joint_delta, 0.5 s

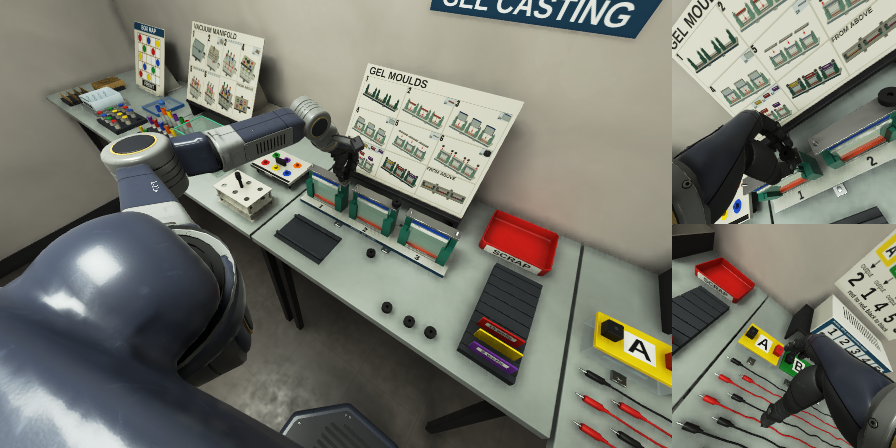R joints 80 66 -63 111 62 -87 17, 452 -359 203, 0 0 -100, 100 0 0, 96, tips 15 -12 123, 21 106 124, 4 106 125, -13 107 122, -28 104 102. L joints 65 86 -91 77 76 -52 17, 593 390 140, 0 -1 -100, -100 -2 0, 17, tips 14 -28 124, 23 -60 125, 6 -60 126, -10 -43 56, -22 -42 51. Torso joints 558. Base. Head 37 49. Camera 95 47 617, 52 40 -75, 60 -80 0

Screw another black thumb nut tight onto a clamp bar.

R500500500501500500500500 L496502501502498498506485t503485496i499510497m501504499r500501500l500500500 B500500500
